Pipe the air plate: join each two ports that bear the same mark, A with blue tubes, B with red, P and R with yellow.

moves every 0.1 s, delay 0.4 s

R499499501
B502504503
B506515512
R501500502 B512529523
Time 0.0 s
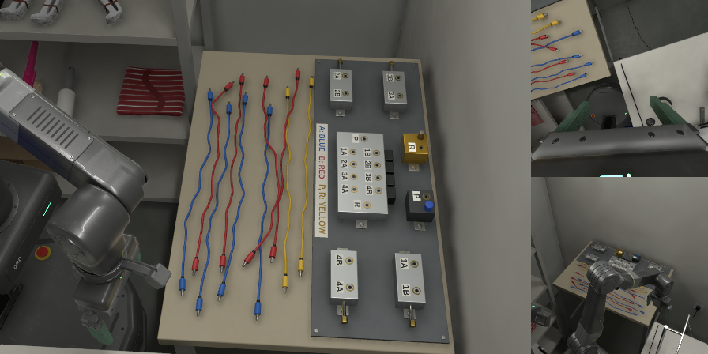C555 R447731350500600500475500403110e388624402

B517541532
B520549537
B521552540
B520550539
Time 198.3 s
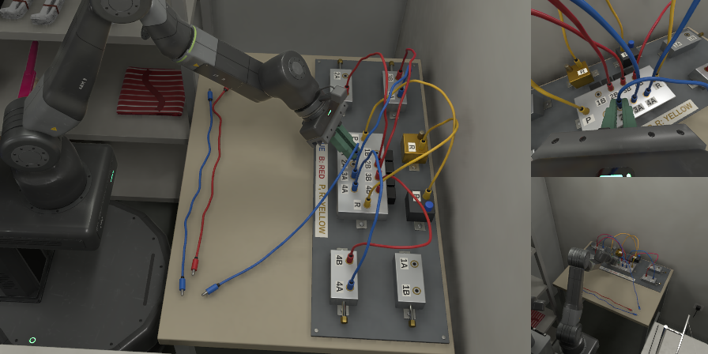C555 R549770452564571469457500410009e441672465

R499506500
R499505500
R499505500
R499506500
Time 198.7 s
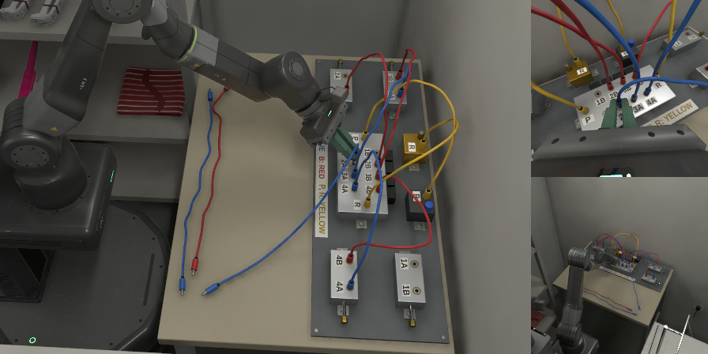C555 R549771452563571469457499410009e442672465

hold
hold
hold
R499508500501500502500
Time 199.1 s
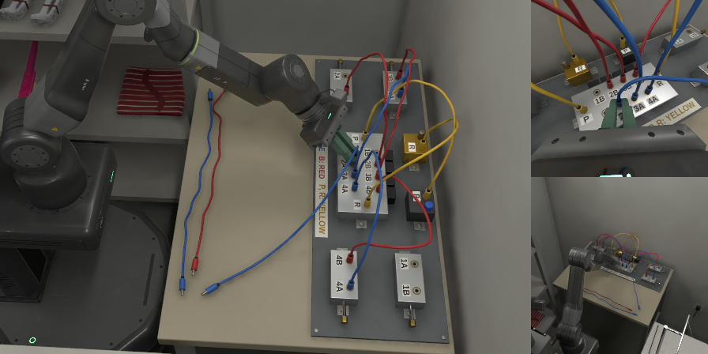C555 R549773452564571469457498410009e443673466

R499514500501500503500
R498516500501500503500
R498517500502500503500
R498518500502500504500
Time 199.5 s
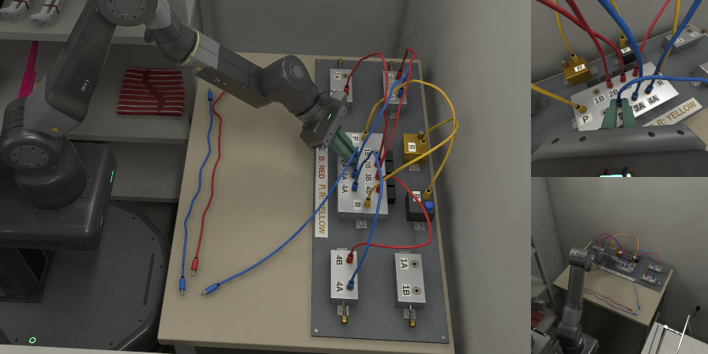C555 R549774452563571469457498410009e444673465

R498520500502500505500
hold
hold
R499510500501500503500
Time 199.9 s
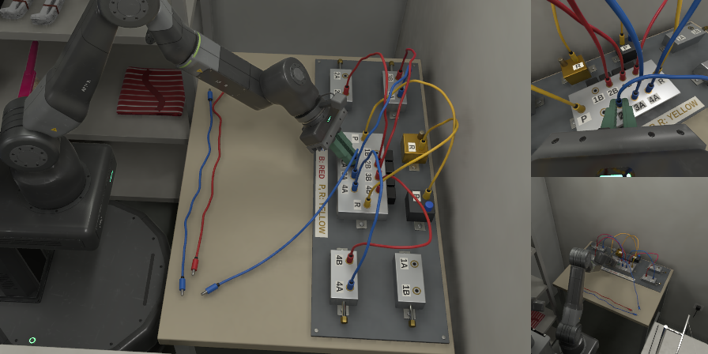C555 R549776452563571469457499410009e445674465

R499500500500499501500
R499498500
R499498500500500500500
hold
hold
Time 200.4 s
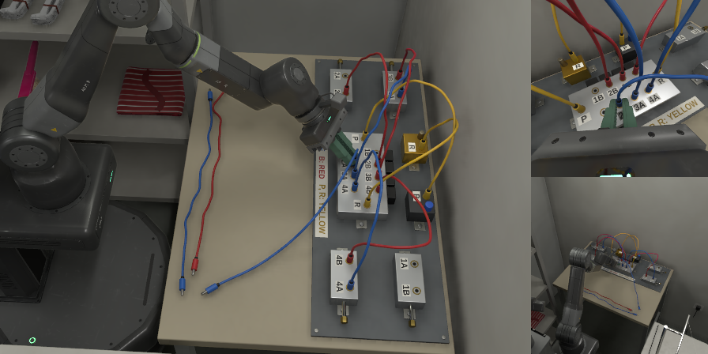C555 R549776452563571469457498410010e445674465

hold
hold
R499500500
R499501500500500500511
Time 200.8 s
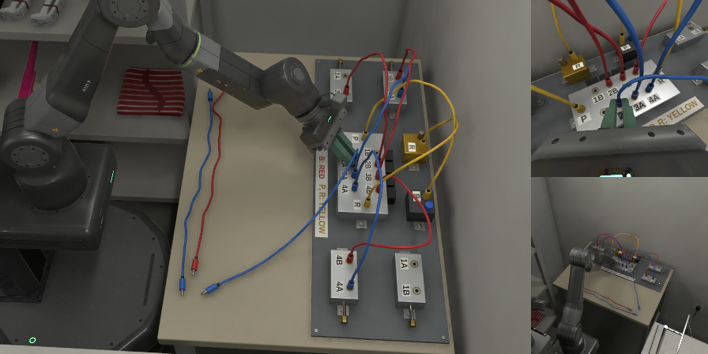C555 R549776452563571469457498410010e444674465

hold
hold
hold
hold
hold
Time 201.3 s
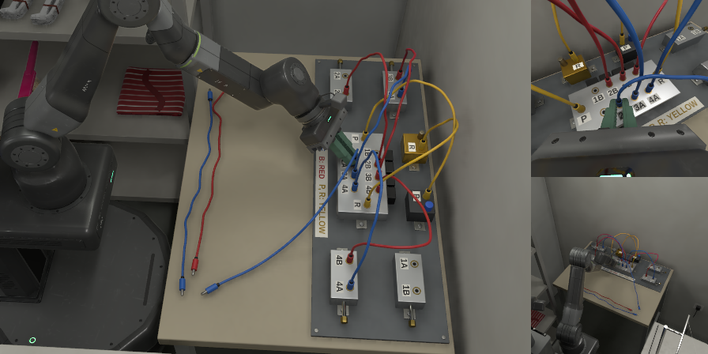C555 R549776452563571469457498410010e445674465

R499499500
R496493502
R491485504500500501500
R482475507502498504500
R474471510503497507500
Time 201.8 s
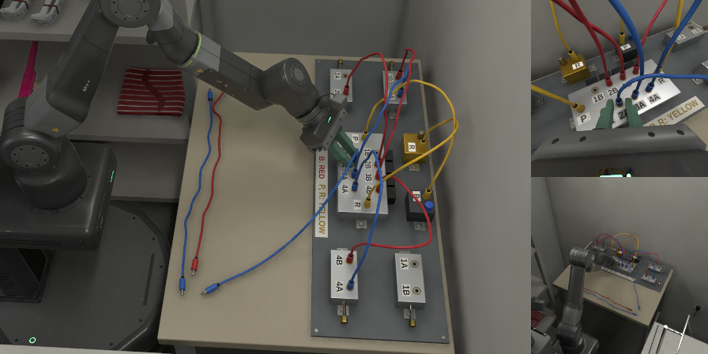C555 R549776452563571469457498410021e445674465

R467474510505495511500
R464482506506493514500
R467491494505491515500
R472498482505490515500
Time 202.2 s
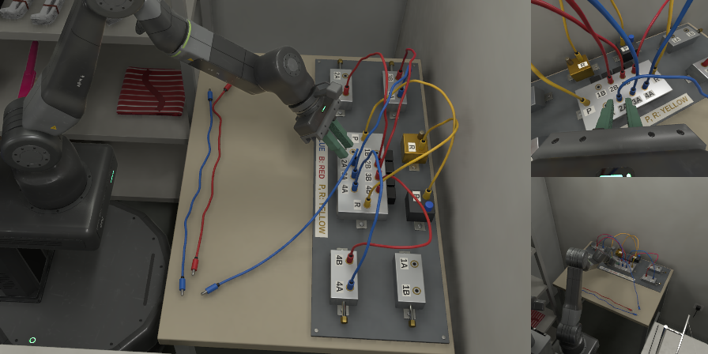C555 R543768454561574471459498409021e439670466

R477501476505491515500
R479503474504491515500
R480504474503490516500
R481503474502490516500
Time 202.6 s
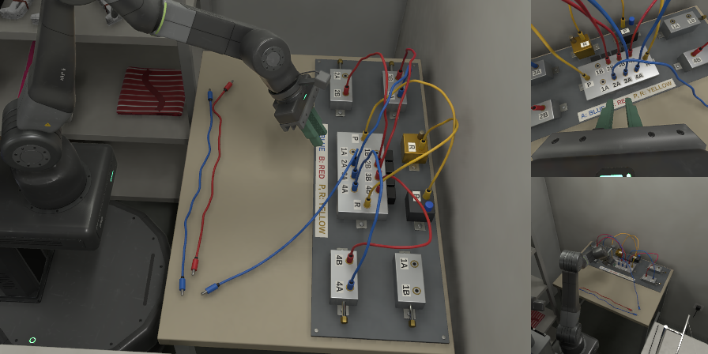C555 R529762454547587484470498405021e425662465

R482503473502490515500
R482503473502490515500
R482503473501491515500
R482503473500491515500
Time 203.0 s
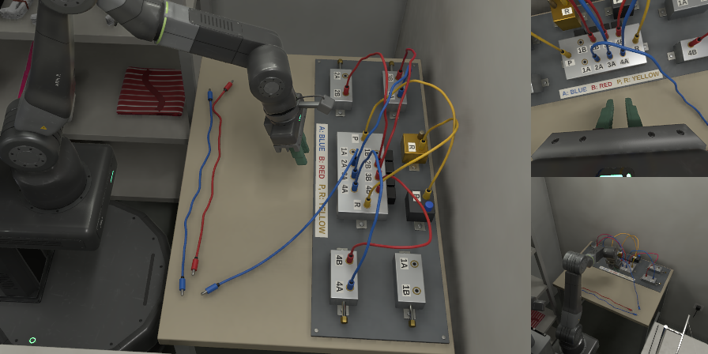C555 R520763443527596495485499401021e424662459

R481504473499490515500
R481504474499490515500
R482503474498491515500
R482503473497490515500
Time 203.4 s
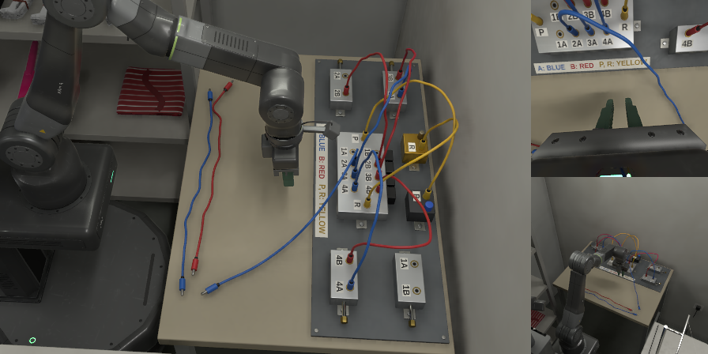C555 R513765431505600500500500400021e429664454

R482504473497490515500
R482503474497491514500
R481503474496490514500
R481503474495490514500
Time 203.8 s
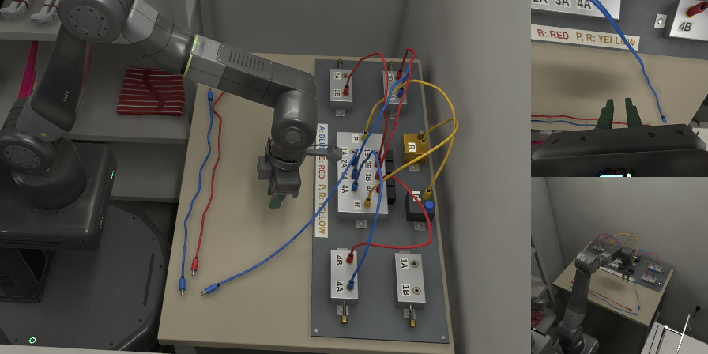C555 R505766419483598497516499401021e436668449

R482503474495490514500
R482504474495490514500
R482504474494490514500
R482506475493490514500
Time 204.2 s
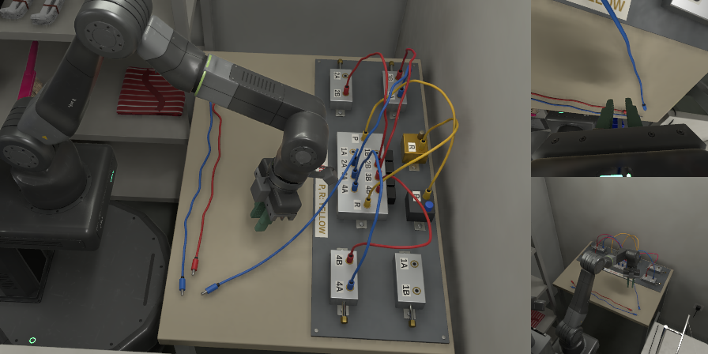C555 R497768407463592488531500405021e442672445

R482510475493491512500
R484514477494492510500
R490515486496495507500
R496514496
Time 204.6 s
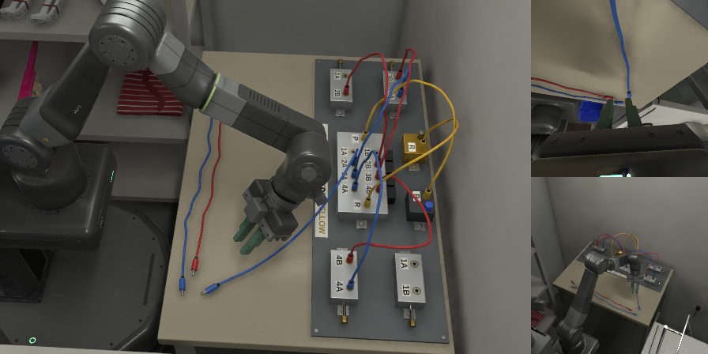C555 R489770395447581473545500411021e447676442

R498508500
hold
hold
hold
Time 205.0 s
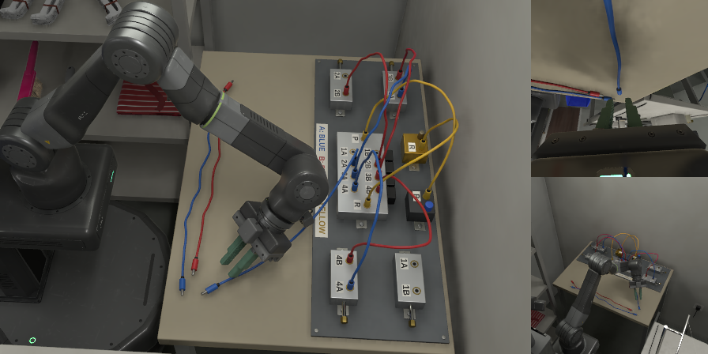C555 R484777387440571463553501415021e452681440

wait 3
R500500501
hold
R499499501
hold
hold
R489505494500499500500
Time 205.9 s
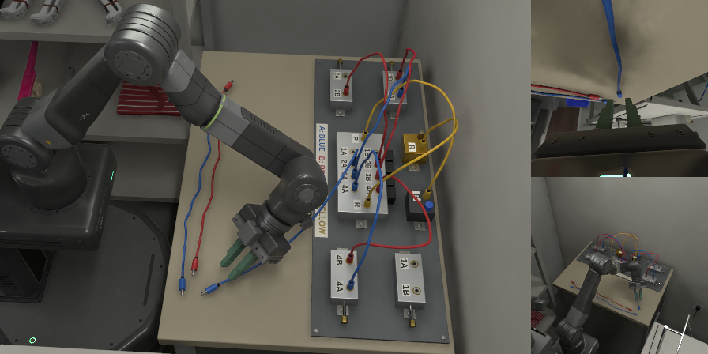C555 R484778387440571463553500415021e453682440

R480510489500498500500
R480512489
R486513492
R492512496
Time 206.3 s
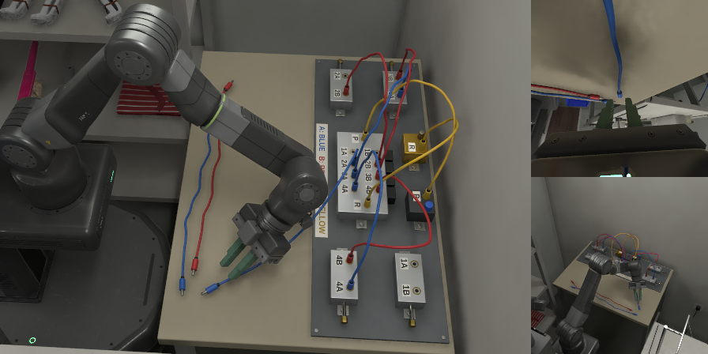C555 R484778388440571463553500415021e452681440

R496509498
R497505500
hold
hold
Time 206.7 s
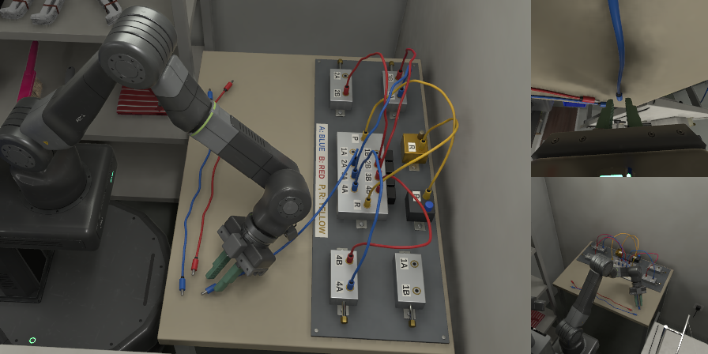C555 R477783383441571462555500416021e451681437

R499500501500500500479
hold
hold
hold
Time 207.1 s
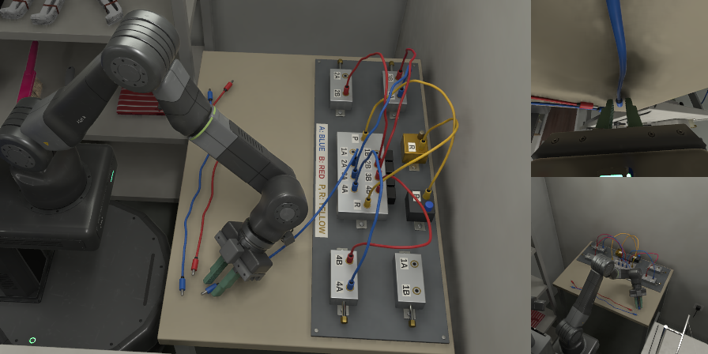C555 R476786382441571461555500416021e452682436

hold
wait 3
R499492501
R499483501501501499500
R501469504503503495500
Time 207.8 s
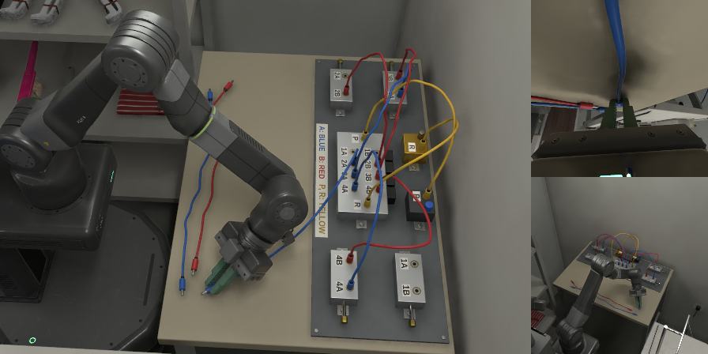C555 R476786382441571461555500416011e452682436

R503460511505504491500
R509463525506505488500
R516472539507506487500
R521484548507506487500
